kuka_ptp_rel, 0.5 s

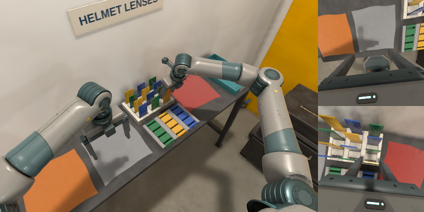R joints 101 52 -95 94 -96 79 -137, 720 -362 93, 34 0 -94, -1 -100 0, 64. L joints 109 20 -87 94 -72 98 -104, 577 41 188, 0 0 -100, 0 -100 0, 128. Torso joints 565. Base. Camera 195 137 829, 50 -42 -76, -64 -77 1

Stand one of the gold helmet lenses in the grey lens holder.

R: PTP_REL {A1 -0.39, A2 0.15, A3 -0.10, A4 0.18, A5 -0.30, A6 -0.38, A7 0.10}
